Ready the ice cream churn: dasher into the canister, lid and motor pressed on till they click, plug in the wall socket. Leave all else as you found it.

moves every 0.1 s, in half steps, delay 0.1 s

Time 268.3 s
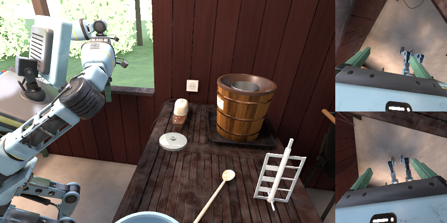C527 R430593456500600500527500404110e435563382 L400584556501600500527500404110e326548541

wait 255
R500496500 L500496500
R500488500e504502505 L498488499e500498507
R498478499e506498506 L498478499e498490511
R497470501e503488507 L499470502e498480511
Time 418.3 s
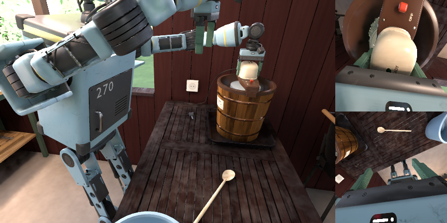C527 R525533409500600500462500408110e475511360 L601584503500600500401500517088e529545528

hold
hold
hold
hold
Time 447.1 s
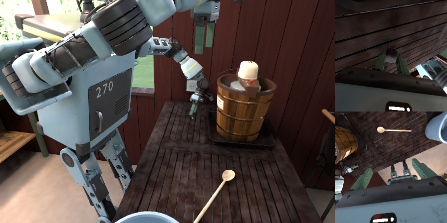C527 R525533409500600500462500408110e475511360 L536665540469587463456452424029e501560563

hold
hold
hold
hold
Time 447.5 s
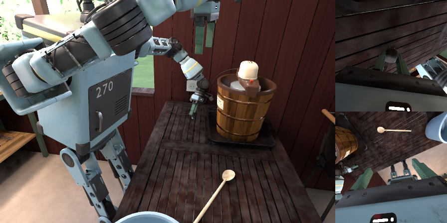C527 R525533409500600500462500408110e475511360 L536665540469587463456452424029e501560563

hold
hold
hold
hold
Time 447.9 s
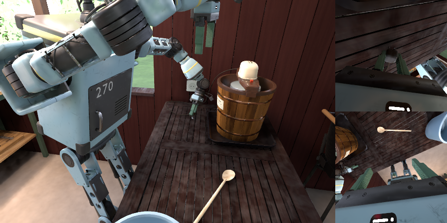C527 R525533409500600500462500408110e475511360 L536665540469587463456452424029e501560563

hold
hold
hold
hold
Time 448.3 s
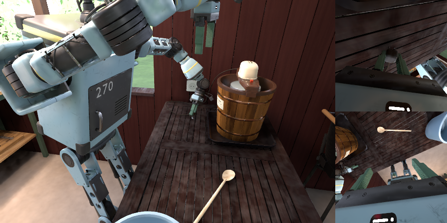C527 R525533409500600500462500408110e475511360 L536665540469587463456452424029e501560563

hold
hold
hold
hold
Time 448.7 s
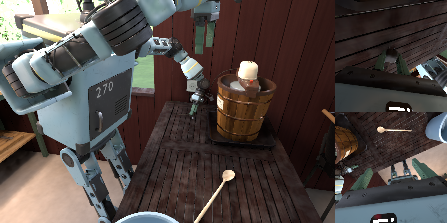C527 R525533409500600500462500408110e475511360 L536665540469587463456452424029e501560563

hold
hold
hold
hold
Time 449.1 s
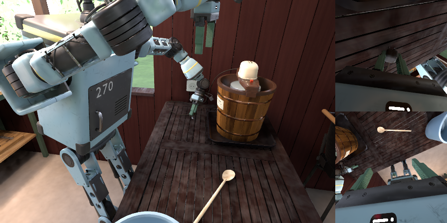C527 R525533409500600500462500408110e475511360 L536665540469587463456452424029e501560563

hold
hold
hold
hold
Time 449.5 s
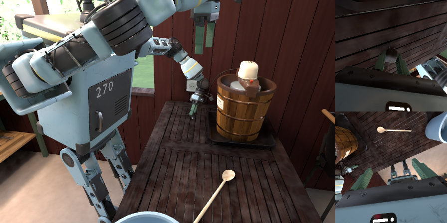C527 R525533409500600500462500408110e475511360 L536665540469587463456452424029e501560563

hold
hold
hold
hold
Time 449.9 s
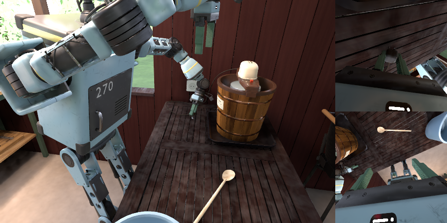C527 R525533409500600500462500408110e475511360 L536665540469587463456452424029e501560563

hold
hold
hold
hold
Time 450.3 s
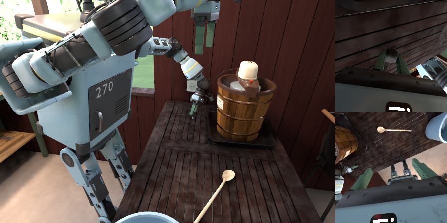C527 R525533409500600500462500408110e475511360 L536665540469587463456452424029e501560563

hold
hold
hold
hold
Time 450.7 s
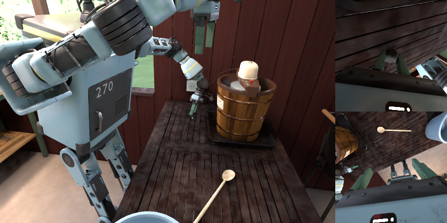C527 R525533409500600500462500408110e475511360 L536665540469587463456452424029e501560563

hold
hold
hold
hold
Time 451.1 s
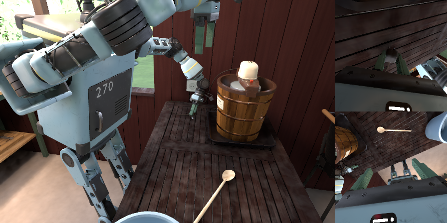C527 R525533409500600500462500408110e475511360 L536665540469587463456452424029e501560563

hold
hold
hold
hold
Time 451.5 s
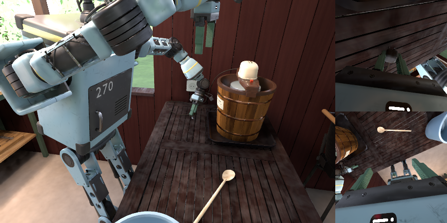C527 R525533409500600500462500408110e475511360 L536665540469587463456452424029e501560563

hold
hold
hold
L500478500
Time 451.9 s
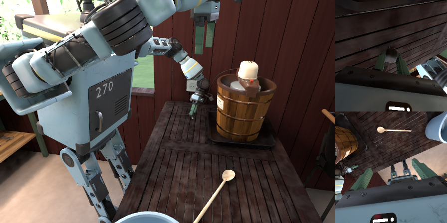C527 R525533409500600500462500408110e475511360 L536665540469587463456452424029e501560563

L500454500
L502436501501498498500
L500430504502494497500
L502432508507486493500
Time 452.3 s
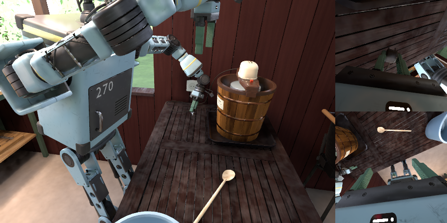C527 R525533409500600500462500408110e475511360 L536654541470588463457453423029e494553569

L501438513514478490500
L505446515516472486500
L505452515517472485500e435484527
L505458518517472485500e438492522
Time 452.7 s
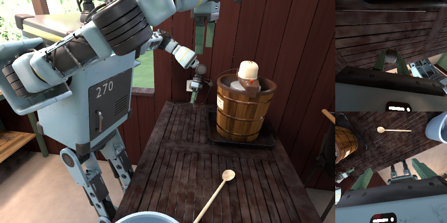C527 R525533409500600500462500408110e475511360 L537641543484593468467464412029e480548576

L505462518517470485500e444490517
L505468518514470485500e454486513
L501478520516472486500e459492509
L506482520517472485500e464490508
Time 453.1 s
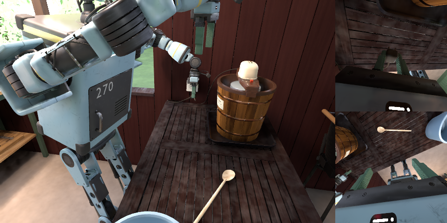C527 R525533409500600500462500408110e475511361 L538633547502597477484478404029e469546579

L500496522519472486500
L505494522517470485500
L501500524517470485500
L504498524517470485500
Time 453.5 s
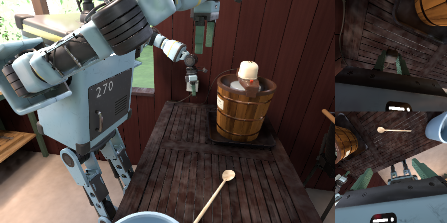C527 R525533409500600500462500408110e475511360 L539632552516598492504491400029e464544580

L504496524517470485500
L502498523517472485500
L499498523517472485500
L501498524517470485500
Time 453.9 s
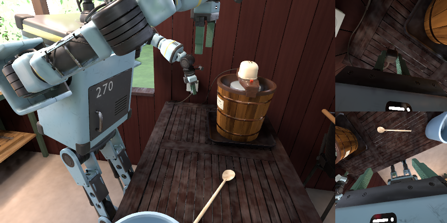C527 R525533409500600500462500408110e475511360 L539631557528596509524502403029e461543580

L502498523517470485500e497510501
L502498523517470485500
L499496523517470485500
L499496523517470485500
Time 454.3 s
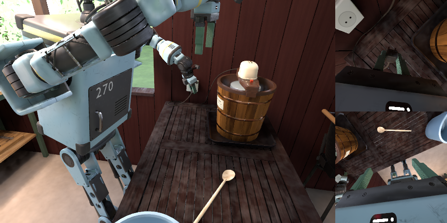C527 R525533409500600500462500408110e475512360 L539631561534591525543509410029e461544580

L499496523518472483500
L499496523518472483500
L498496522517470485500
L498496522517470485500
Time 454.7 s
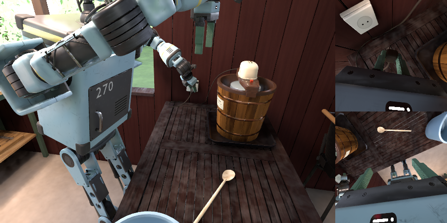C527 R525533409500600500462500408110e475511360 L539630567537581546565513425029e466546580

L498496522517472485500
L498500522516474486500
L498502522516474486500
L499506521513478487500
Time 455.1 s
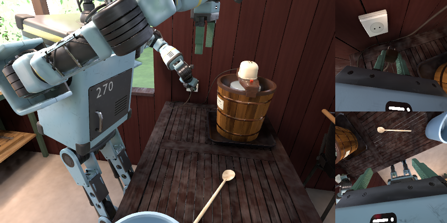C527 R525533409500600500462500408110e475511360 L539630571534572561579513440029e471547579

L499506521511480490500
L500508522510482492500
L501510520511482490500
L500512522511482490500
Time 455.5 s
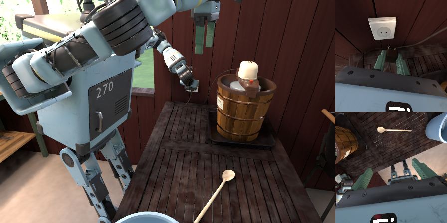C527 R525533409500600500462500408110e475511360 L539631577529562573589510456029e479549576

L499514523511482490500
L499514523511482490500
L500512522511482490500
L500512522509482489500
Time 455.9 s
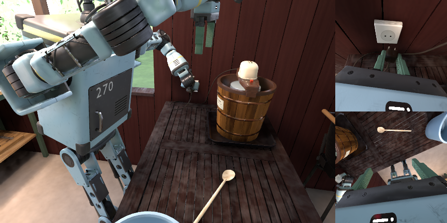C527 R525533409500600500462500408110e475511360 L539634581524555580594507468029e484551574

L499514521508482491500
L498512518509486494500
L500508514509488494500
L500504507
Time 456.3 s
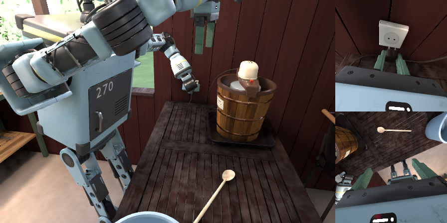C527 R525533409500600500462500408110e475511360 L539637586516547587598502481029e492553570

hold
hold
hold
hold
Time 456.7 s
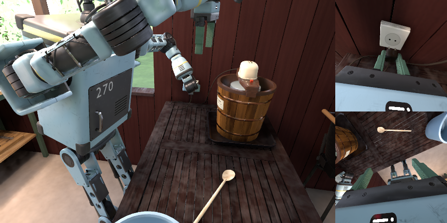C527 R525533409500600500462500408110e475511360 L539638586515546588599501483029e492554570

hold
hold
hold
hold
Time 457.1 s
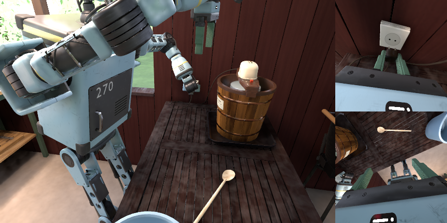C527 R525533409500600500462500408110e475511360 L539638586515546588599501483029e492554570

hold
hold
hold
hold
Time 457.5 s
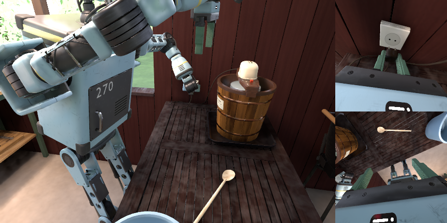C527 R525533409500600500462500408110e475511360 L539638586515546588599501483029e492554570

hold
hold
hold
hold
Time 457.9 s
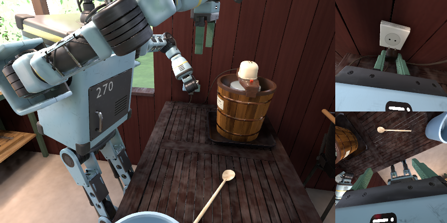C527 R525533409500600500462500408110e475511360 L539638586515546588599501483029e492554570

hold
hold
hold
hold
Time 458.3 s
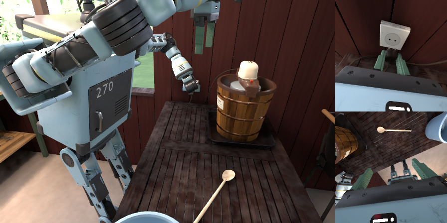C527 R525533409500600500462500408110e475511360 L539638586515546588599501483029e492554570

hold
hold
hold
hold
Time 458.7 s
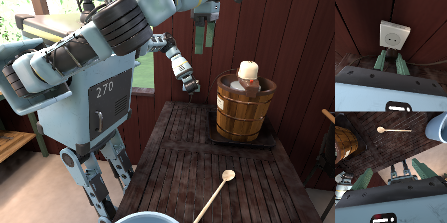C527 R525533409500600500462500408110e475511360 L539638586515546588599501483029e492554570

hold
hold
hold
hold
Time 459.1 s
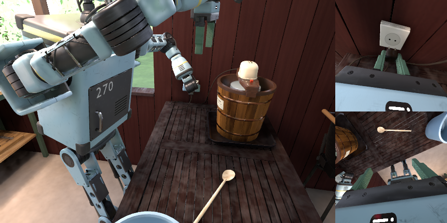C527 R525533409500600500462500408110e475511360 L539638586515546588599501483029e492554570

hold
hold
hold
hold
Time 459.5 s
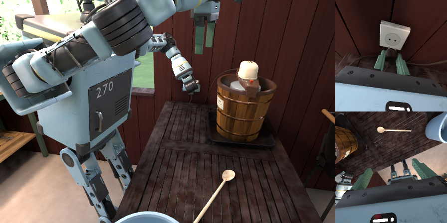C527 R525533409500600500462500408110e475511360 L539638586515546588599501483029e492554570

hold
hold
hold
hold
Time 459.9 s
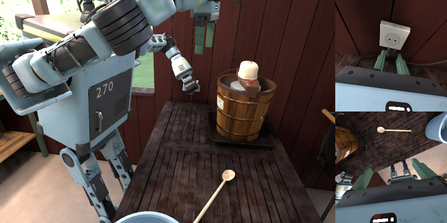C527 R525533409500600500462500408110e475511360 L539638586515546588599501483029e492554570

hold
hold
hold
hold
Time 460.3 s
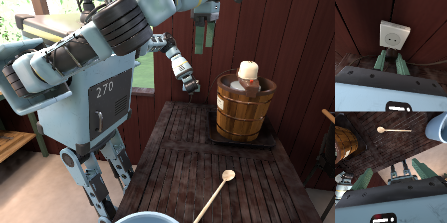C527 R525533409500600500462500408110e475511360 L539638586515546588599501483029e492554570

hold
hold
hold
hold
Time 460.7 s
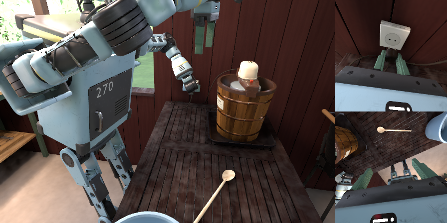C527 R525533409500600500462500408110e475511360 L539638586515546588599501483029e492554570

hold
hold
hold
hold
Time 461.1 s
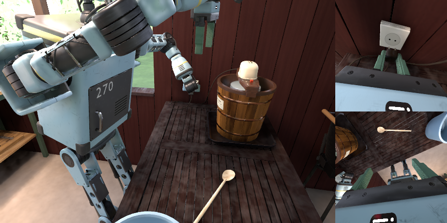C527 R525533409500600500462500408110e475511360 L539638586515546588599501483029e492554570

hold
hold
hold
hold
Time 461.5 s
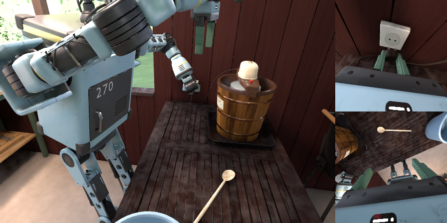C527 R525533409500600500462500408110e475511360 L539638586515546588599501483029e492554570

hold
hold
hold
hold
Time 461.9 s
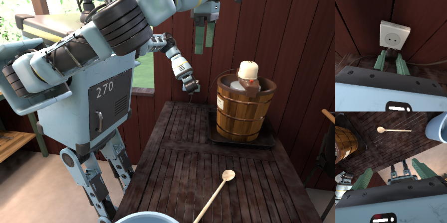C527 R525533409500600500462500408110e475511360 L539638586515546588599501483029e492554570

hold
hold
hold
hold
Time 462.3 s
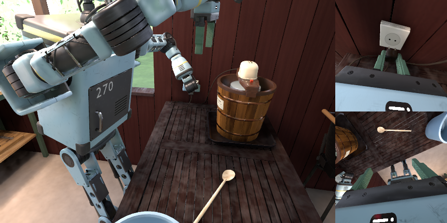C527 R525533409500600500462500408110e475511360 L539638586515546588599501483029e492554570

hold
hold
hold
hold
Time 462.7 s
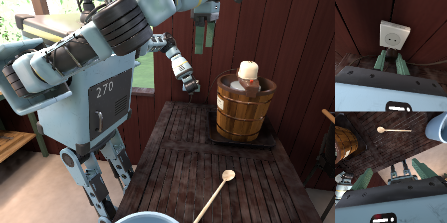C527 R525533409500600500462500408110e475511360 L539638586515546588599501483029e492554570

hold
hold
hold
hold
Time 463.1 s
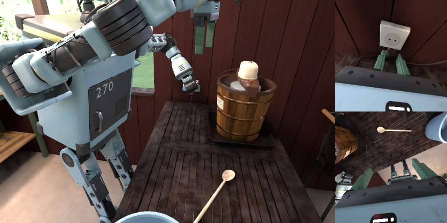C527 R525533409500600500462500408110e475511360 L539638586515546588599501483029e492554570

hold
hold
hold
hold
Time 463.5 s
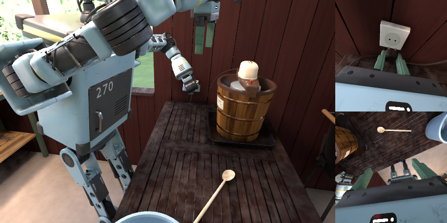C527 R525533409500600500462500408110e475511360 L539638586515546588599501483029e492554570

hold
hold
hold
hold
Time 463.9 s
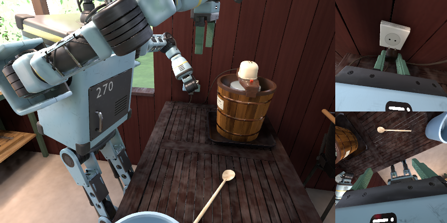C527 R525533409500600500462500408110e475511360 L539638586515546588599501483029e492554570

hold
hold
hold
hold
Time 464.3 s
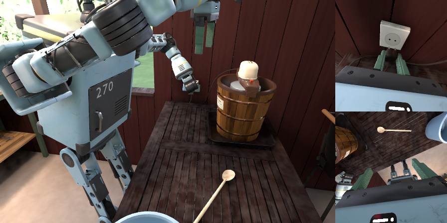C527 R525533409500600500462500408110e475511360 L539638586515546588599501483029e492554570

hold
hold
hold
hold
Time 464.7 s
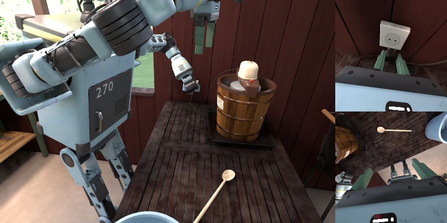C527 R525533409500600500462500408110e475511360 L539638586515546588599501483029e492554570

hold
hold
hold
hold
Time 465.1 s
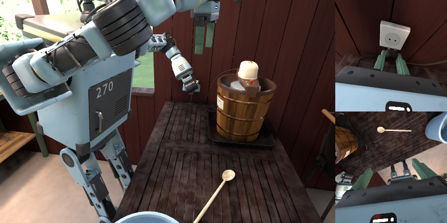C527 R525533409500600500462500408110e475511360 L539638586515546588599501483029e492554570

L501500513501498498500
L503502525
L501502532503500499500
L501500529504500500500
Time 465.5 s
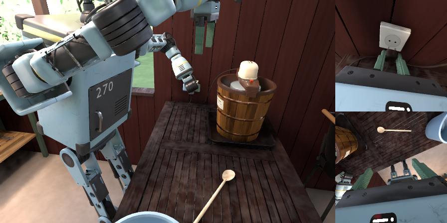C527 R525533409500600500462500408110e475511360 L539638589514546588599500484029e492554570

L502500523
L503500518
L502500515
L502500515
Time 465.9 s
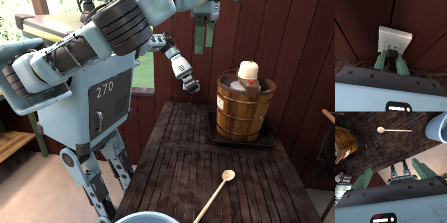C527 R525533409500600500462500408110e475511360 L540638595514544589599501484029e491553571

L502500515
L502498515
L503498518
L502498523
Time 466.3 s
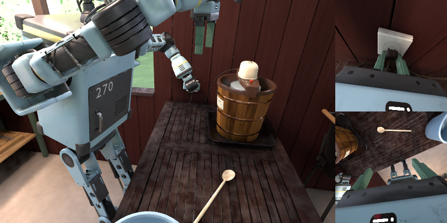C527 R525533409500600501462500408110e475511360 L540638596514545588599501484029e490553571

L503500525
L503500525
L504500531
L505500534
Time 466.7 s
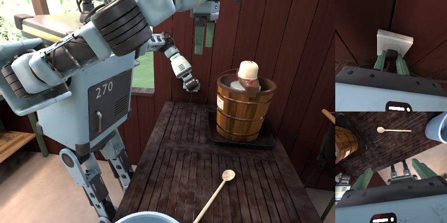C527 R525533409500600501462501408110e475511360 L541638598515545588599500483029e489553572

L505500537
L506502539
L505502534
hold
